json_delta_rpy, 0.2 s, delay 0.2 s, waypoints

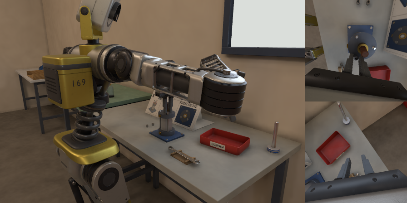R 362 -375 199, 37 -18 -91, -44 -90 0, 32. L 379 -46 145, 0 0 -100, 96 -29 0, 17. Base. Camera -364 -765 473, 64 72 -26, 74 -67 -2

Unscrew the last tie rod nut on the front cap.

{"right": {"position": {"x": -0.2, "y": -0.2, "z": 0.7}, "rotation": {"roll": 0.1, "pitch": 0.2, "yaw": 0.3}}, "left": {"position": {"x": -0.6, "y": -0.7, "z": 0.1}, "rotation": {"roll": 0.0, "pitch": 0.0, "yaw": 3.5}, "grip": 0.18}, "base": {"forward": 0.3, "left": 0.0, "turn_left": 0.0}}
